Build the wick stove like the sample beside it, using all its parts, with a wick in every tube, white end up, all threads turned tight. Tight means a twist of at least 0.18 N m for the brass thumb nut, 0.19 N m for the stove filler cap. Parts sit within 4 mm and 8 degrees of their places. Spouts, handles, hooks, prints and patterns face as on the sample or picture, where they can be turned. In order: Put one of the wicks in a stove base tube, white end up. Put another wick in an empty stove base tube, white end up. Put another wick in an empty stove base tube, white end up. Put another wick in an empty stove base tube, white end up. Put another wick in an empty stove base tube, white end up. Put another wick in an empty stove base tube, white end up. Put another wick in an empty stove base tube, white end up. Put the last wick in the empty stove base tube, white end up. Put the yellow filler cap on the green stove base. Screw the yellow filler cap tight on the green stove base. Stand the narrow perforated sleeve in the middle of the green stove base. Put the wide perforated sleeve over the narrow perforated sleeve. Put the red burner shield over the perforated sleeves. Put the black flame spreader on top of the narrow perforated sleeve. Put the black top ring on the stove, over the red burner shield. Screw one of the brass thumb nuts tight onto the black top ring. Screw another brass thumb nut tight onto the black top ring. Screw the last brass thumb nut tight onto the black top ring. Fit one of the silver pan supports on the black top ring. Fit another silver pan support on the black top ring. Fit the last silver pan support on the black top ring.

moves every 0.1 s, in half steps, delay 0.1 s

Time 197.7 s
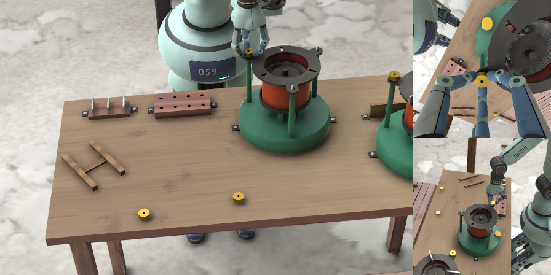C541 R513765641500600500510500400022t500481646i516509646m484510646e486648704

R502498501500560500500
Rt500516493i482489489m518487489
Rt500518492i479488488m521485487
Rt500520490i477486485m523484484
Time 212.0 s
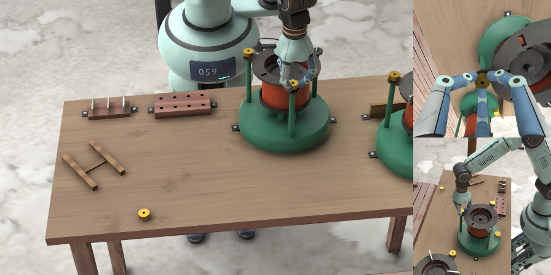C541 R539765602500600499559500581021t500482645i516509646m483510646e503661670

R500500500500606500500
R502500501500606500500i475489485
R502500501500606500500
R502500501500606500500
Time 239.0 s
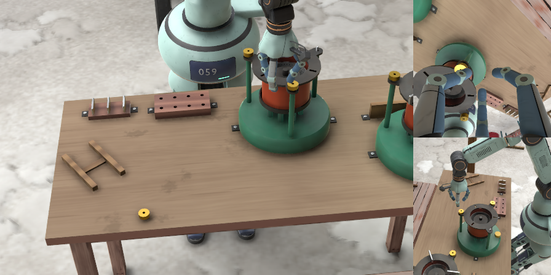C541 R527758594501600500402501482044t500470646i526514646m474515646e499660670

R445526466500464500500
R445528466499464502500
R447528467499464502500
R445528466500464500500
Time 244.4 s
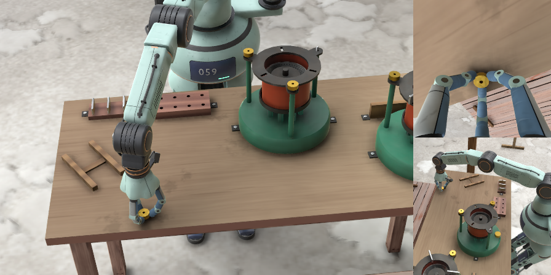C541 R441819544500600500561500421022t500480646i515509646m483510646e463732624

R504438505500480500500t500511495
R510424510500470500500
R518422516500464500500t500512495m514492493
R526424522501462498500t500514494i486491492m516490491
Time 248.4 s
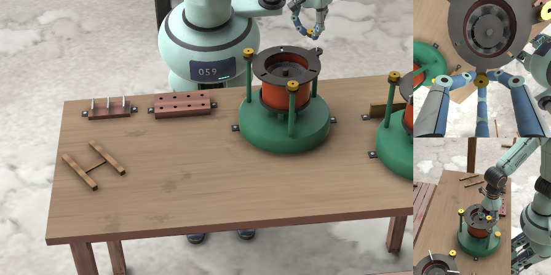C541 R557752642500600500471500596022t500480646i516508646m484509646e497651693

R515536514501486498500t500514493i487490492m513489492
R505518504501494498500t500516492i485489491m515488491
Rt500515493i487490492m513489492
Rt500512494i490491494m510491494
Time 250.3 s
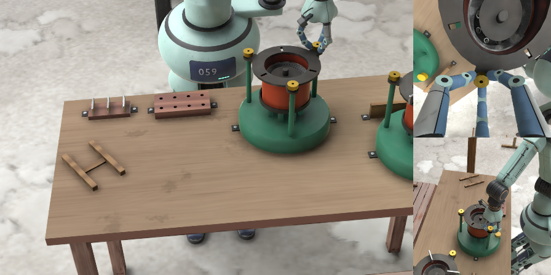C541 R560765645500600500462500592022t500480646i516508646m484509646e503653689

R502502501500566500500t500517492i484488490m516487490
R502502501500594500500t500519490i482486488m519486488
R503500500500602500500t500521489i479485486m521485486
R503500500500604500500t500522488i478485485m522484485
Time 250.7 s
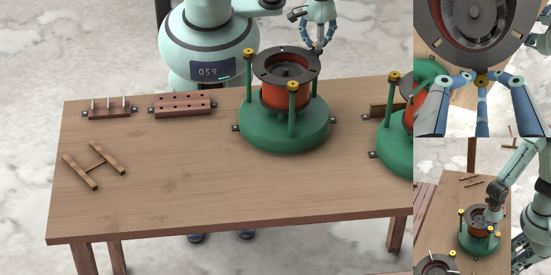C541 R560765645500600500513500599021t500480646i516508646m484509646e503653689

R501502498500606500500m521484485
R500500500500606500500
R500500500500606500500
R500500500500606500500
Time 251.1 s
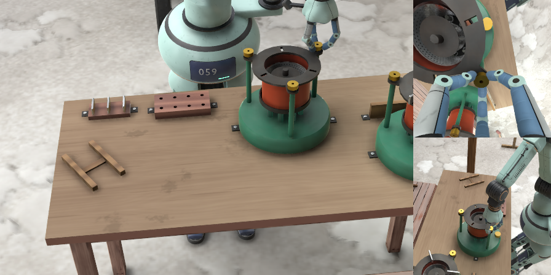C541 R561765645500600500580500560021t500480646i516508646m485509646e503653689

R500500500500606500500
R500500500500606500500
R500500500498604499500
R500500500498604499500
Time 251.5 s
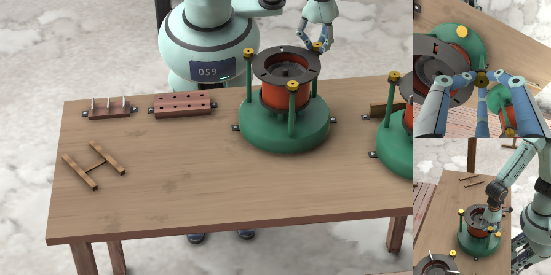C541 R561765644500600500599500484021t500480646i516508646m485509646e503653688

R500500500500604500500
R500500500500606500500m521483485
R500500500500606500500
R500500500498604499500
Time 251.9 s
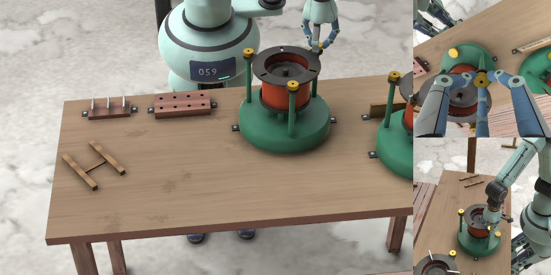C541 R561765644500600500558500419021t500480646i516508646m485509646e503653688

R500500500498606499500
R500500500500604500500
R500500500500604500500
R500500500498606499500
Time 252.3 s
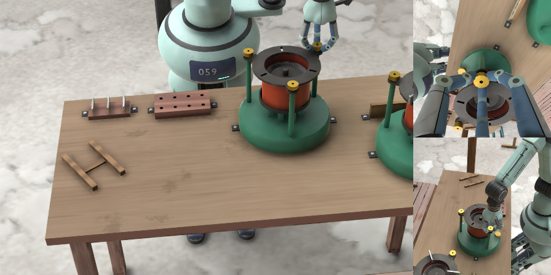C541 R560765644500600500482500402021t500480646i516508646m485509646e503653688

R500500500498606499500
R502500501500606500500
R502500501500604500500
R502500501500606500500
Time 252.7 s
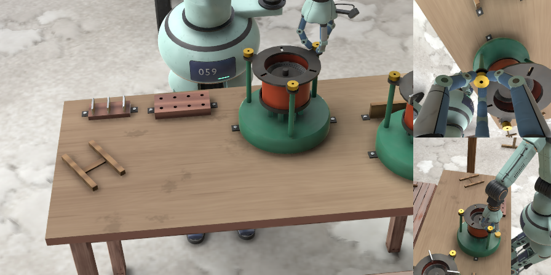C541 R560765644500600500417500444021t500480646i515508646m484509646e503653688

R502500501498606499500
R502500501498606499500
R502500501500604500500
R502500501500582500500
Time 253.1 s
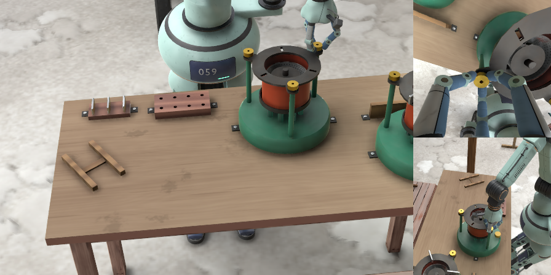C541 R560765645501600500402501520021t500480646i516508646m485509646e503653689

R502500501500538500500
R500500500500510500500m520482485
hold
Rt500519490i482486488m517484488
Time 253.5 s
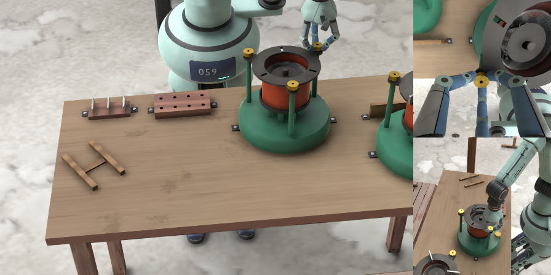C541 R560765645501600500411500546021t500480646i516508646m484509646e503653689

R500500500500498500500t500510496i491492495m509492495
Rt500501500i499500500m501500500
R503500500500494500500t500498500i502501500m499501500
R503500500499490502500t500496500i503502500m497502500
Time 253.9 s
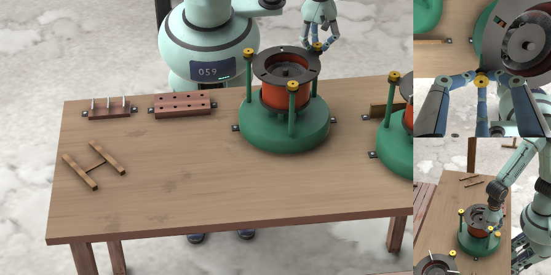C541 R560765645501600500411501545024t500479646i516509646m483510646e503653689

R503502500499468502500t500494500i507503500m494503500
R503502500500432500500i507504500m493504500
R500500500502406501500m495502500
R500500500502396501500i502501500m498501500
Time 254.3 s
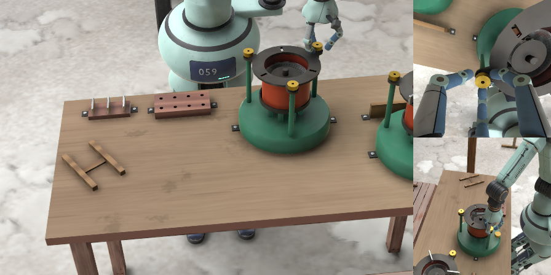C541 R561765645500600500400500510037t500473646i523513646m477513646e503653689

R500500500500398500500
R500500500501396498500
R500500500501396498500
R498500499500396500500
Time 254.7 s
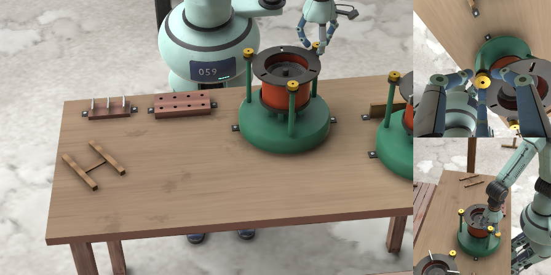C541 R560765645500600500423500437039t500473646i524514646m476514646e503653689

R500500500500396500500
R500500500502398501500
R500500500502396501500
R500500500500394500500
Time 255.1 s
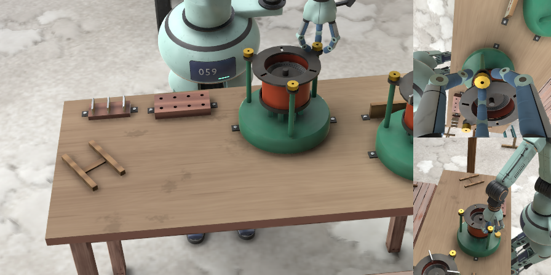C541 R560765645500600500490500400039t500473646i524514646m476514646e503653688

R500500500500396500500
R500500500500398500500
R500500500500396500500
R500500500500396500500
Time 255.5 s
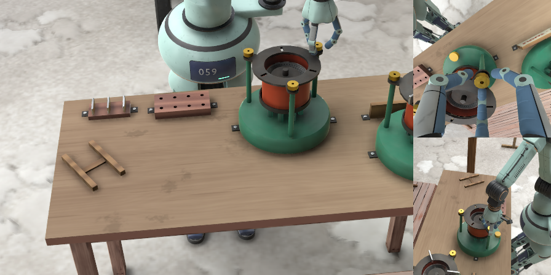C541 R560765645500600500564500423039t500473646i524514646m476514646e503653689

R500500500502398501500
R500500500502398501500
R500500500500396500500
R500500500500398500500
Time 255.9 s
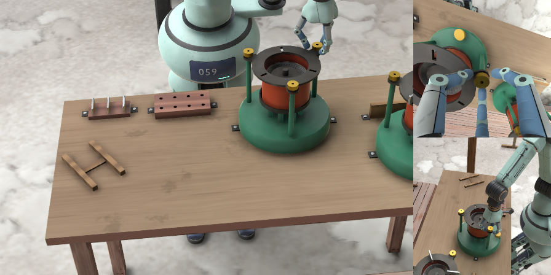C541 R560765645500600500600500491039t500473646i524514646m476514646e503653688

R500500500500396500500
R500500500500398500500
R500500500500396500500
R500500500500396500500
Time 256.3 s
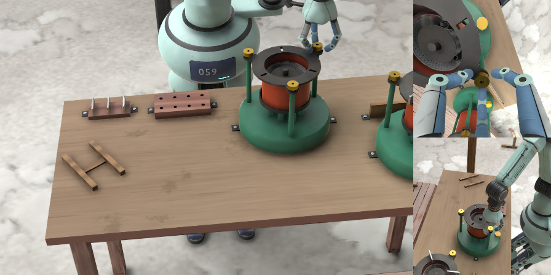C541 R560765645500600500576500564039t500473646i524514646m476514646e503653689

R500500500500398500500
R500500500500396500500
R500500500500394500500
R500500500500398500500
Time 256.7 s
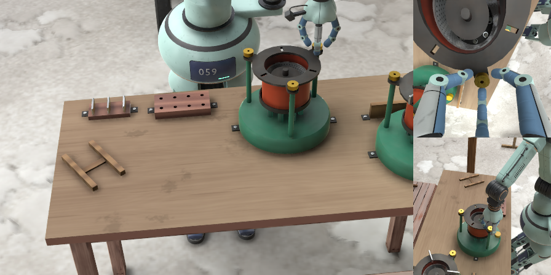C541 R560765645500600500508500600039t500473646i524514646m476514646e503653689

R500500500500396500500
R500500500500396500500
R500500500500420500500
R500500500500462500500
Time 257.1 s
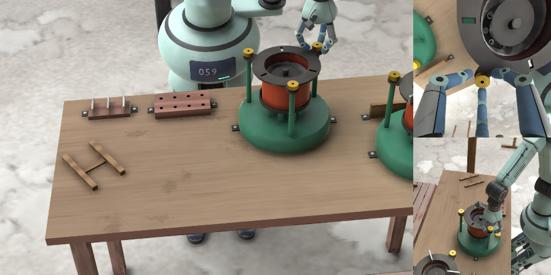C541 R560765645500600500437500578039t500473646i524514646m476514646e503653689

hold
hold
R500500500500502500500t500504500i496498500m504498500
R500500500500504500500
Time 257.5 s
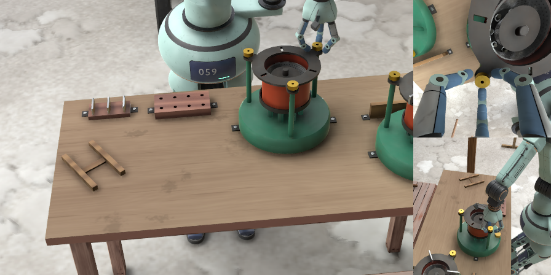C541 R560765645500600500430500571039t500473646i524514646m476514646e503653688

Rt500504500i496498500m504498500
R500500500500504500500t500504500i496498500m504498500
R500500500500504500500t500504500i496498500m504498500
R500500500500512500500t500504500i496498500m504498500
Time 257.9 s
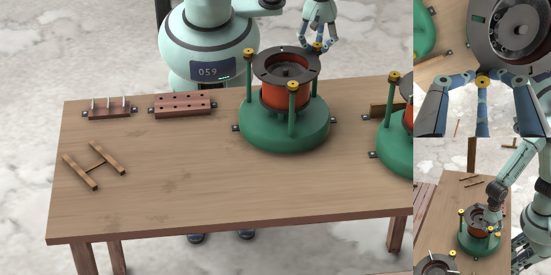C541 R560765645500600500432500573028t500478646i519511646m481511646e503653688

R500500500500546500500t500499500i498499500m504498500
R500500500500584500500t500503499i495497498m504497498
R500500500500602500500t500512495i485492492m513491492
R500500500500604500500t500519490i476487485m522486485
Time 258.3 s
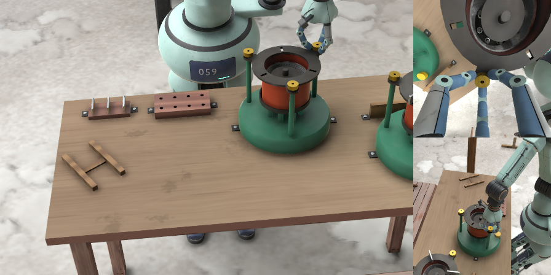C541 R560765645500600500470500595024t500479646i518509647m484510646e503653688

R500500500500604500500t500520489i474487483m525485483
R502500501500602500500m524485484
R502498501500604500500
R502498501500606500500i474489484
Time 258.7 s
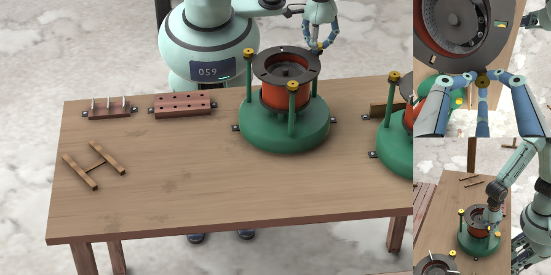C541 R560766644500600500546500589021t500481645i518507646m485510646e503653688

R502498501500604500500
R502498501500604500500
R502498501500604500500
R502498501500602500500
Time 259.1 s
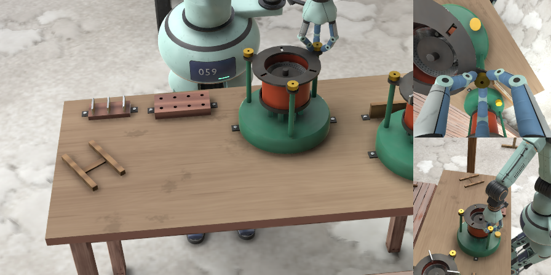C541 R560766645500600500596500529021t500481645i517507646m485510646e503653688

R502498501500604500500i474490484m523484484
R502498501500604500500
R502498501500602500500
R500498500500604500500
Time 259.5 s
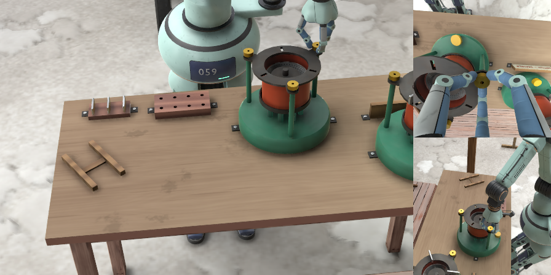C541 R560766645500600500588500453021t500481645i517508645m484510646e503653688

R500498500500604500500
R500498500500604500500
R500498500500602500500
R500498500498606499500i474490485
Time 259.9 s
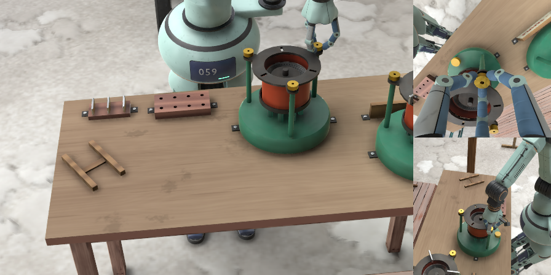C541 R560766645500600500529500404021t500482645i517508645m484510646e503653688

R500498500498606499500
R500498500500604500500
R500498500500604500500
R500498500500604500500
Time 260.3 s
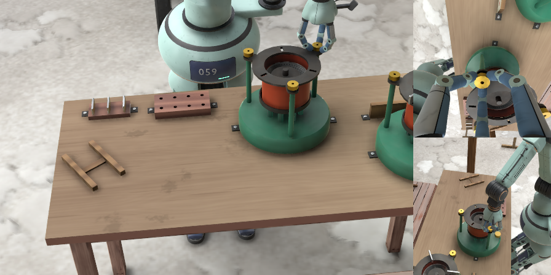C541 R560766645500600500451500413021t500482645i517508646m484510646e503653688

R500498500500602500500
R500498500500604500500
R500498500500604500500
R500498500499604502500
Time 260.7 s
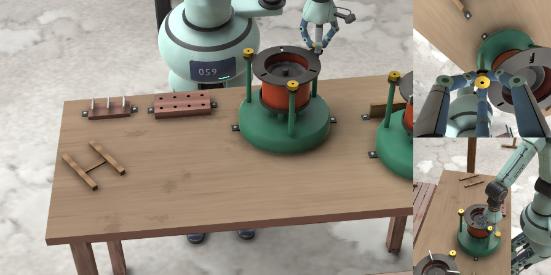C541 R560766644500600500404500472021t500482645i517508646m484510646e503653688

R502498501499604502500
R502498501498598499500
R499498502498560499500i473490484m524485483
R499498502500522500500
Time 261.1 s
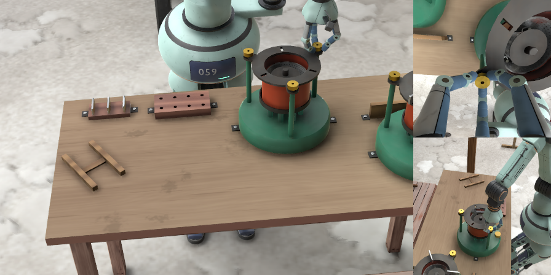C541 R560766644500600500410500543021t500482645i517508646m484510646e503653688

Rt500516492i476493487m522486486
Rt500517491i474491485m523485484
R502498501500498500500t500514493i480492489m519488488
Rt500505498i492497497m507496497
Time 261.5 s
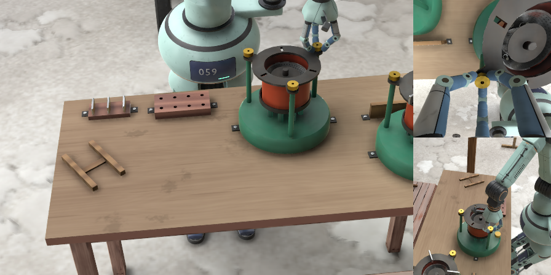C541 R560766644500600500412500547021t500482645i517509646m484510646e503653688

R499498502500496500500t500499500i501500500m499500500
R499498502500492500500t500497500i502501500m498501500
R502498501500484500500t500496500i504502500m496502500
R502500501500450500500t500493500i506504500m494504500
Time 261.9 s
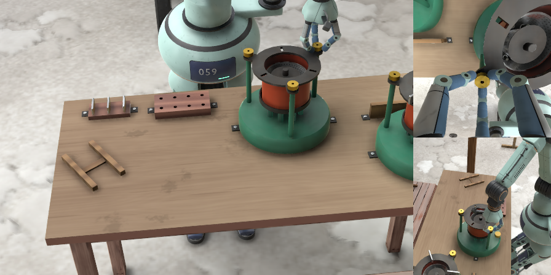C541 R560766645500600500409500542027t500479646i519510646m482511646e503653688

R500500500500416500500i505504500m494503500
R498500499500400500500i503503500m496501500
R498500499500396500500
R500500500500396500500
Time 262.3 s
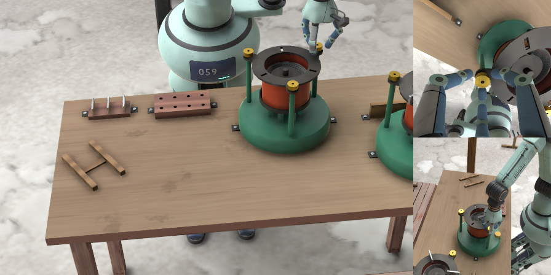C541 R560765645500600500402500481039t500472646i524514646m476514646e503653688

R500500500502396501500
R500500500502396501500t500500501
R500500500500396500500
R500500500501396498500
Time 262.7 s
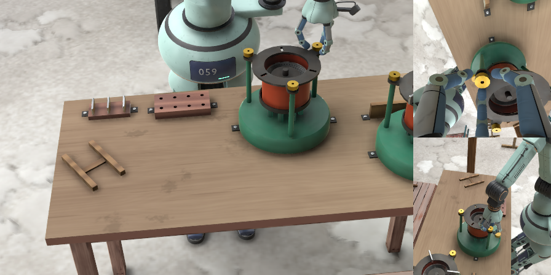C541 R560765645500600500444500417040t500472646i525514646m476514646e503653688

R500500500502394501500
R500500500500396500500
R500500500500394500500
R500500500500396500500
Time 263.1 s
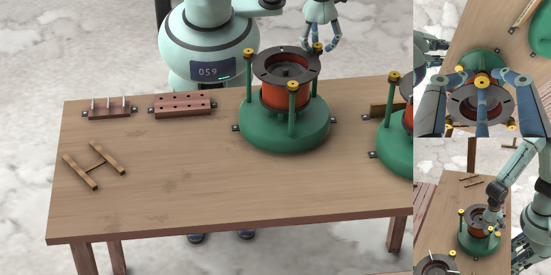C541 R560765645500600500519500402040t500472647i525514646m476514646e503653689

R500500500502396501500
R500500500502398501500
R500500500500398500500
R500500500500396500500
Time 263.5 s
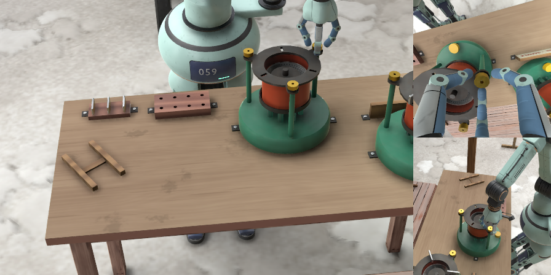C541 R560765645500600500584500445040t500472647i525514646m476514646e503653688

R500500500500396500500
R500500500502396501500
R500500500502396501500
R500500500500396500500
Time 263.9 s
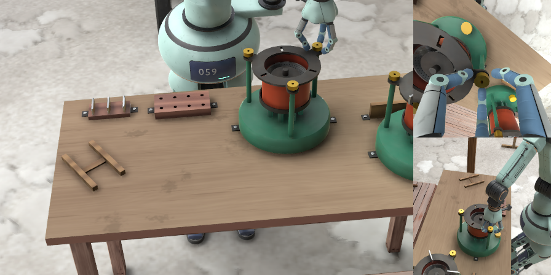C541 R560765645500600500598500521040t500472647i525514646m476514646e503653688

R500500500500396500500
R500500500500396500500
R500500500500396500500
R500500500500396500500
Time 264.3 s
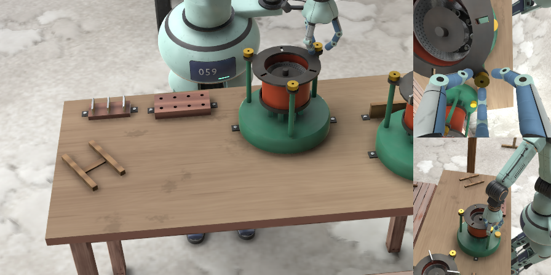C541 R560765645500600500554500584040t500472647i525514646m476514646e503653688

R500500500500396500500
R500500500500398500500
R500500500500394500500
R500500500500396500500
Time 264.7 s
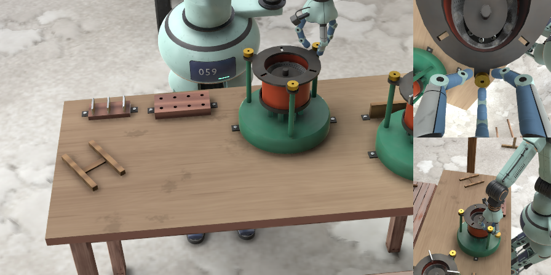C541 R560765645500600500478500598040t500472647i525514646m476514646e503653689

R500500500502404501500
R500500500500440500500
hold
R500500500500498500500
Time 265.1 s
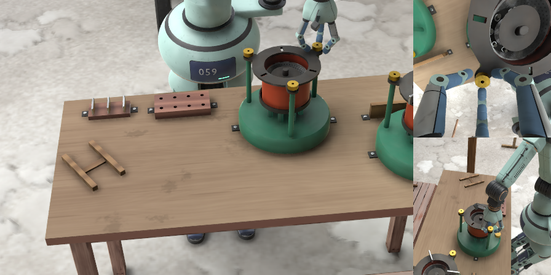C541 R560765645500600500430500571040t500472647i525514646m476514646e503653688

hold
Rt500506500i496498500m504498500
R500500500500502500500
Rt500506499i496498500
R500500500500502500500t500506500i496498500m504498500
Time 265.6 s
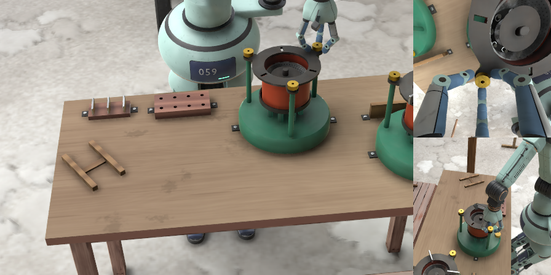C541 R560765645500600500430500571033t500477647i522513646m479512646e503653688

R500500500500504500500t500505500i496498500
R500500500500504500500t500502500i496498500m504498500
R499500502500512500500t500499499i500499500m504498500
R499500502500548500500t500509497i491495496m509495496
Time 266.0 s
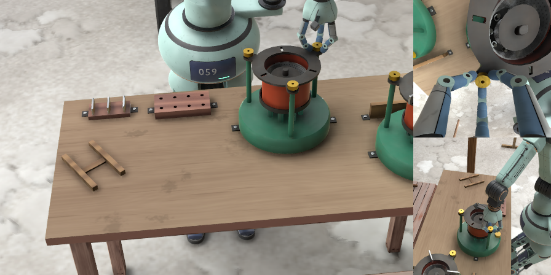C541 R561765644500600500432500573025t500481647i519511647m482511647e503653688

R500500500500584500500t500517492i481490489m517489490
R500500500500600500500t500522489i476487485m521487485
R499500502500602500500t500522488i475486484m523486484
R499500502500604500500
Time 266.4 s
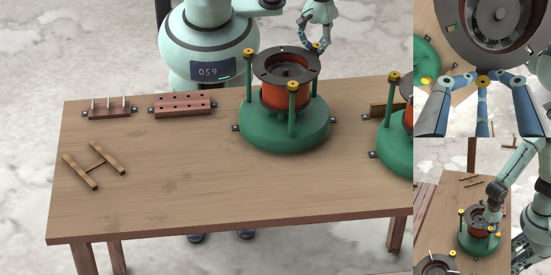C541 R561766644500600500478500598021t500482646i517510646m484509646e503653688

R499498502500604500500m522487485
R499498502500604500500
R499498502500606500500
R500498503500604500500
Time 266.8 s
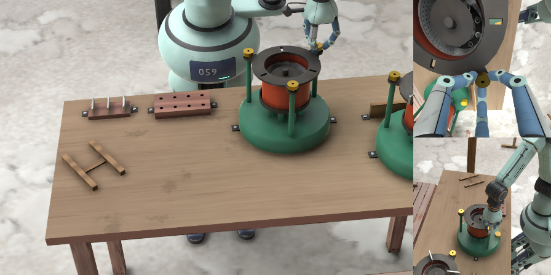C541 R560766644500600500554500584021t500482646i517510646m484509645e503653688

R500498503500604500500
R500498503500602500500
R500498503500602500500
R500498503500604500500
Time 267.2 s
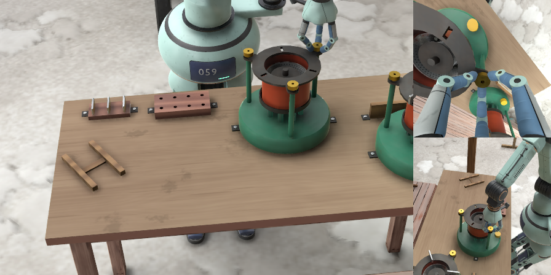C541 R560766644500600500598500520021t500482646i517510646m484509645e503653688

R503498502498604499500i477485484
R503498502498602499500
R503498502498602499500
R503498502500604500500
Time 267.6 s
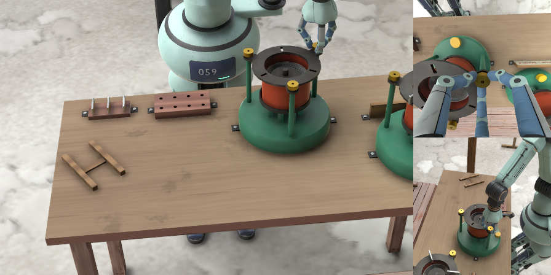C541 R560766644500600500584500445021t500482646i517510646m484509645e503653688

R503498502500604500500
R503498500498604499500
R503498500498604499500
R503498500498604499500
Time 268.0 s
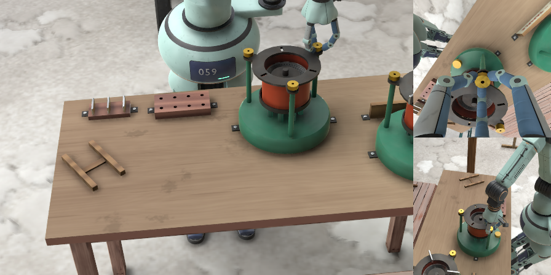C541 R560766645500600500520500402021t500482646i517510645m484509645e503653688

R503498500498604499500
R503498500498606499500i477484485
R503498500498604499500
R503498500500602500500
